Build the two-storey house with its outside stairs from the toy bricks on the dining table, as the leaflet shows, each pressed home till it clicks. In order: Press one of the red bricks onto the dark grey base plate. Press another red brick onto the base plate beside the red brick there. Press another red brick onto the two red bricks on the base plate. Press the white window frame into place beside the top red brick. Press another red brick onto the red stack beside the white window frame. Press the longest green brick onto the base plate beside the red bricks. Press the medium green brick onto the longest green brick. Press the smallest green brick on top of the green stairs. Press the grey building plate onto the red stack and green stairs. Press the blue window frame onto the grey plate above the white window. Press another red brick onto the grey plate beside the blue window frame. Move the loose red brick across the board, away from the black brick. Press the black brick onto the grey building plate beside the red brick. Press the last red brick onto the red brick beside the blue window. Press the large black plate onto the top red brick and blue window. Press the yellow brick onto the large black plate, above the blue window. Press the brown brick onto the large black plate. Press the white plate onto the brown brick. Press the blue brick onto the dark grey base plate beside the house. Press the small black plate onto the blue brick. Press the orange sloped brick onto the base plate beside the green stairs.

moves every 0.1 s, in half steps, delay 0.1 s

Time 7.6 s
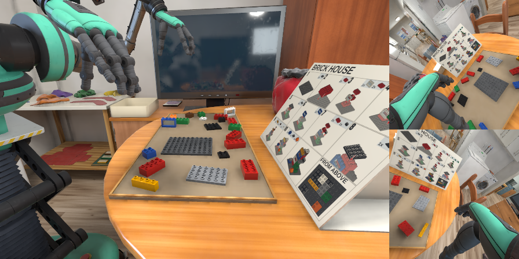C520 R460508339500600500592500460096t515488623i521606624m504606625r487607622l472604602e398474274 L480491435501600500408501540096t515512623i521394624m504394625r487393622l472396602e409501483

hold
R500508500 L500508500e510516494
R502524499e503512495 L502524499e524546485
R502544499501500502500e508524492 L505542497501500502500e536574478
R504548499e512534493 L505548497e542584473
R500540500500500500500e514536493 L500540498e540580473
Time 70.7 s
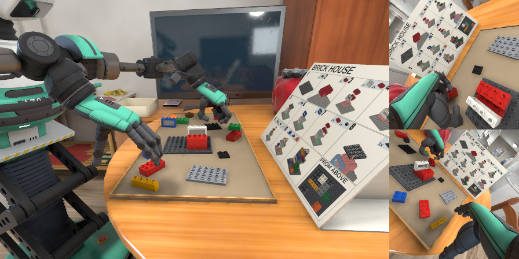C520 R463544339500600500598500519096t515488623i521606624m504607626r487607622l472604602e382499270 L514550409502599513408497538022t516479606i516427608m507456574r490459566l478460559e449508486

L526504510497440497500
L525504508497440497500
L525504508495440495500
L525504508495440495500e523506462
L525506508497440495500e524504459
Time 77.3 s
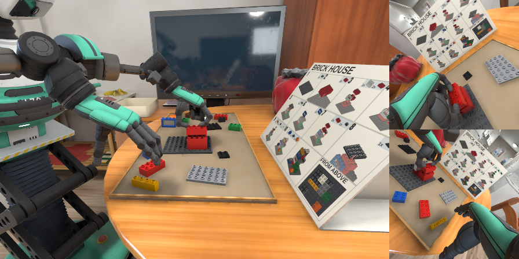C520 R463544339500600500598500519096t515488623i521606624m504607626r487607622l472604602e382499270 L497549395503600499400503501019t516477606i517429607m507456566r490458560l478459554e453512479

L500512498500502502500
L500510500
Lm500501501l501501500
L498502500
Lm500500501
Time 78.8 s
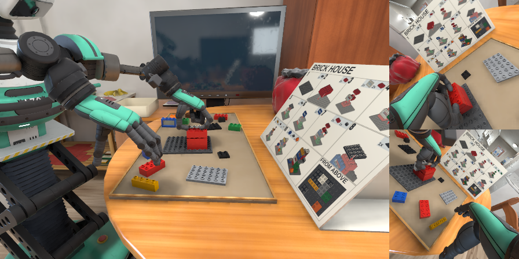C520 R463544339500600500598500519096t515488623i521606624m504607626r487607622l472604602e382499270 L497552395502600499400502502019t517476606i517429607m507456566r490458559l479459554e453512480

L500516498499500504500i501506499m500499498r500499498
L500522500501500504500m500499498r500499498l500499498
L500530500501502506500
L500536500502502507500
L500538500502500509500
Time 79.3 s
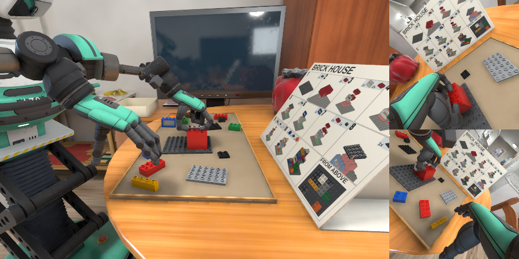C520 R463544339500600500598500519096t515488623i521606624m504607626r487607622l472604602e382499270 L497553395501600498400501502020t517477605i517429606m507455563r490457556l478458551e453513480

hold
hold
hold
L498526500501502502500t500498500i500503500
L496514499502502499500t500500501i500499500
L496502499t500501500
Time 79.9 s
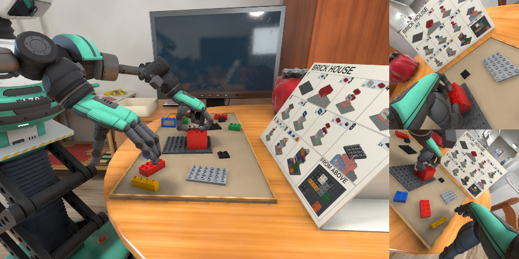C520 R463544339500600500598500519096t515488623i521606624m504607626r487607622l472604602e382499270 L497553395502600498400502502020t517477605i517429606m507455563r490457556l478458551e453513480

L499492498502500500500t500503501i500499500
L499490498i500499500
Lt500502500i500499500
Li500499500
Lt500502500m500501504r500501502l500501501
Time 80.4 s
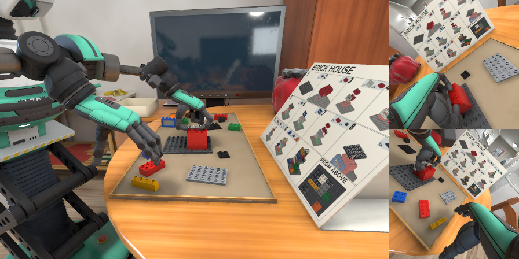C520 R463544339500600500598500519096t515488623i521606624m504607626r487607622l472604602e382499270 L496552395503600499400503502023t517479605i517427606m507455563r490457556l478458551e453513479

Li500499501m500502507r500502506l501502505
R500494500e501506502 L500492500t499502501m500502507r500501504l500501503
R498476501498500500500e497504505 L498476500m500500506r500503504l501501505e493508496
R498456501499500498500e491492510 L498456500i500499501r500502504l501501504e484512490
R498444501e488478514 L498446501m500500503r500501504e477508486
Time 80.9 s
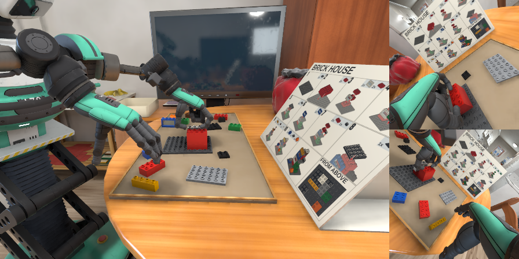C520 R463543339500600500598500519096t515488623i521606624m504607626r487607622l472604602e382500271 L496551395503600499400503502024t516481606i517426607m507457570r490459561l478460555e453513479

R498450501e488472514 L498448501r500500502l500500502e475504484
R500462500e490474514 L498464500r500499501l500500501e474506481
R502480499501500502500e493486513 L500484498r500499501e474520479
R502498499e496504507 L502498499e480530481
L500506500e491526487
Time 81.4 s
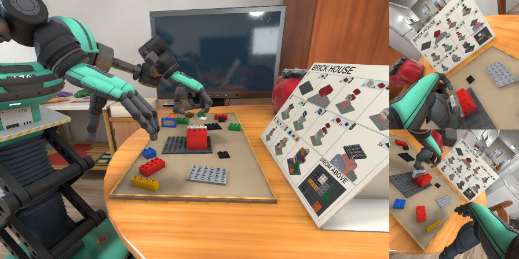C520 R463531339501600500598499519096t515488623i521606624m504607626r487607622l472604602e380494274 L496538395503600499400503502025t516482606i517425608m507457574r490460565l479461559e447515475

L500502500500500500500
hold
hold
R490478483500516500500 L498486500t501499500i500502500
R483458463500532500500 L499476504500504500500t500499500
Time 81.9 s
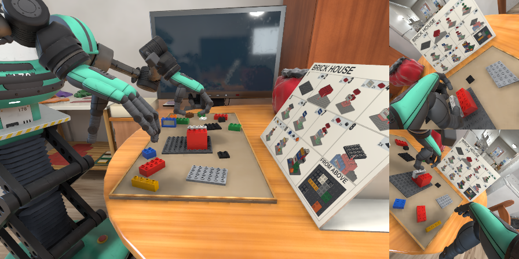C520 R464532339500600500598500519096t515488623i521606624m504607626r487607622l472604602e380495274 L496539395502600499400502502025t516482606i517425608m507457574r490460566l479461559e446518473

R476440447500544500500 L497480522500516500500t500493499i500507498m500500498r500500498l500500499
R472434439500550500500 L490498547500532500500t500497500i500502500m500499500r500501500l500501500
R470430439498554500500 L486514571500548502500t501496499i501504499m500500499r500500499l500500499
R473432444498552501500 L483522582500558502500t501502501i500499501m500500501r500500501l500500501
R477444453498542501500 L482526586500560500500t500501501
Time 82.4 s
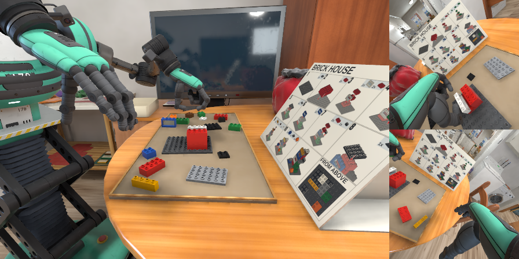C520 R458518326501600501598499483096t515488623i521606624m504607626r487607622l472604602e374489271 L495538403502600499402502522018t517477606i517430607m507456573r490460565l478461559e440512486

R483458463500532502500 L481526584498562500500
R489478477500518502500 L481526582498562501500e431308553
L482524580498560501500e446344519
L488522580498554500500e455402507
R500500502500500500500 L491522576498550500500e465462508
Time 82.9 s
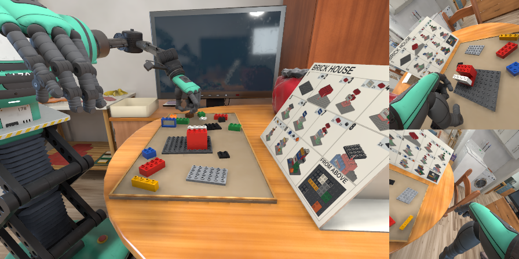C520 R454509318500600500592500460096t515488623i521606624m504607626r487607622l472604602e372484270 L490544421501600499424501565020t517478607i517429608m507457574r490460566l478461560e422474504

L489522576498550500500e470504513
L485524577500554502500
R500500500 L482526578500558502500
L482528580500560502500
L481528582498562500500
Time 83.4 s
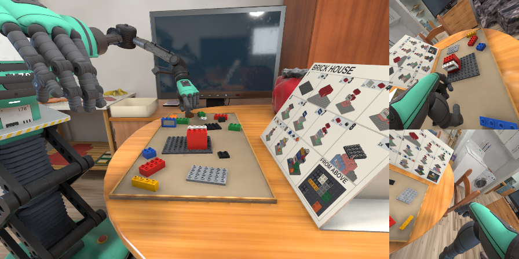C520 R454509319500600500592500460096t515488623i521606624m504607626r487607622l472604602e373485270 L486550442501600499465502594020t517478607i517429608m507457574r490460566l478461560e415471507

L481528582500562500500
L483528576500556500500
L486524563501546502500
L489520545501534502500
L494516523
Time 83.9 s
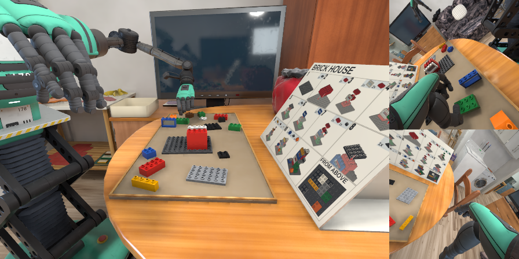C520 R454509319500600500592500460096t515488623i521606624m504607626r487607622l472604602e373485270 L483557461501600497512503599020t517478607i517429608m507457574r490460566l478461560e416476507

L496514507502506500500
hold
L500504500
L500502500
L500502500
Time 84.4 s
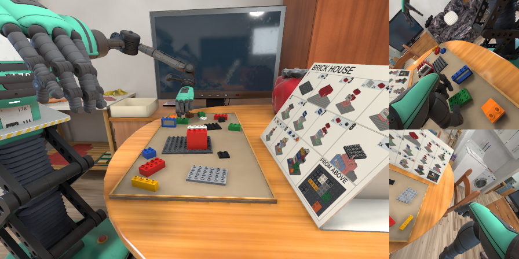C520 R454509318500600500592500460096t515488623i521606624m504607626r487607622l472604602e373485270 L482560464500600498520502598020t517478607i517429608m507457574r490460566l478461560e418478507

hold
hold
L498508500t500495500i500504500
L498518500i500505500
L498520500i501505500
L500514500i501505500
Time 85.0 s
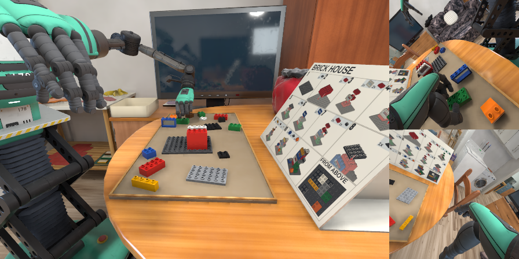C520 R454509318500600500592500460096t515488623i521606624m504607626r487607622l472604602e373485270 L482562464500600498520502598015t517474607i517432608m507457574r490460566l478461560e418478507

Lt501498499i501505500
L500502500i500505500
Lt501497500i499500500
Lt500496500
Lt500499500i500502500
Lt500498499i501505499m500500498r500500498l501500498
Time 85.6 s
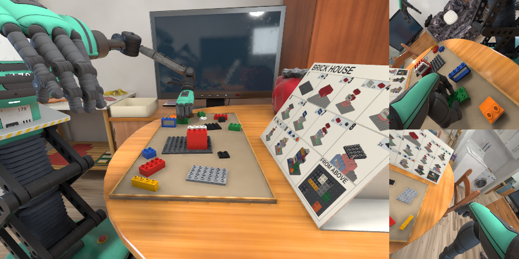C520 R454509319500600500592500460096t515488623i521606624m504607626r487607622l472604602e373485270 L482564464500600498520502598008t517470606i518437608m507457574r490460566l478461560e419479507

Lt500498498i501506498m500500497r500500497
Li501504498m500500497r500500497l501500497
Lm500500497r500500497
Lt500499499i500503499m500500497r500500497l500500498
Lt500500499i500503499m500500497r500499498l500499498e498506501
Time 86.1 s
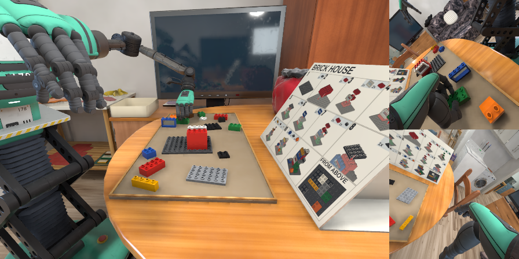C520 R454509318500600500592500460096t515488623i521606624m504607626r487607622l472604602e373485270 L482564464500600498520502598007t517470606i518438608m507457570r490460562l479461556e419479506

hold
Lr500499499e497516503
L500500500t500499499
Le495516505
hold
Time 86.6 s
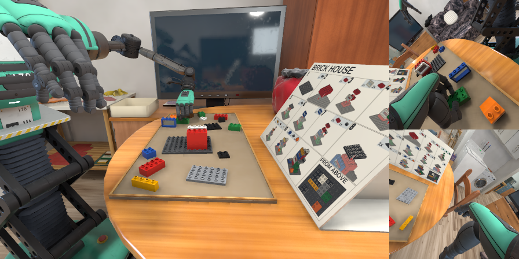C520 R454509319500600500592500460096t515488623i521606624m504607626r487607622l472604602e373485270 L482564464500600498520502598008t517471606i518439608m507457567r490459560l479460555e418481507

Le497512503
L500492500
L500460500
L498424500500498500500e475494510
L500396494500492500500
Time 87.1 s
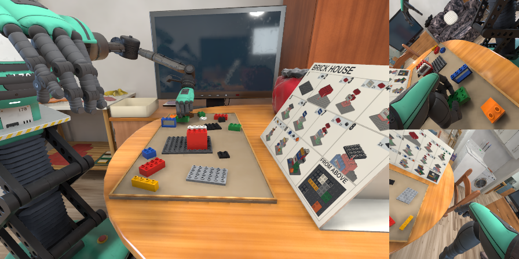C520 R454509319500600500592500460096t515488623i521606624m504607626r487607622l472604602e373485270 L482559464500600498520502598008t517471606i518439608m507457567r490459560l479460555e416483508

L500390485500480500500
L500408475500462500500t500498499m500499500l500500499
L501432465500446500500i501503498m500499499r499499499
L500458459500438502500t501497499i501504498m500499498r499499498l500499498
L498474458500436502500t501498499
